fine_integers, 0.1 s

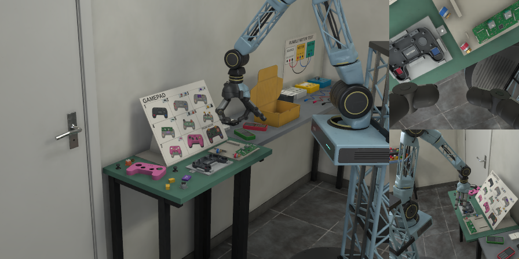R 492 -174 989, 0 1 -100, -95 -30 -1, 31, tips 0 -30 157, 30 124 157, 0 25 160, -30 124 157. Camera 719 1862 1683, -3 -94 -34, -100 3 1
49180,-17407,98939,-25295,18495,9,3148,0,-2988,15733,3034,12436,15734,0,2490,16008,-3034,12436,15734

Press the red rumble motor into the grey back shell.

47851,-19182,97476,-21013,23358,57,2913,0,-2734,15794,3034,12440,15767,0,2477,16005,-3034,12440,15767
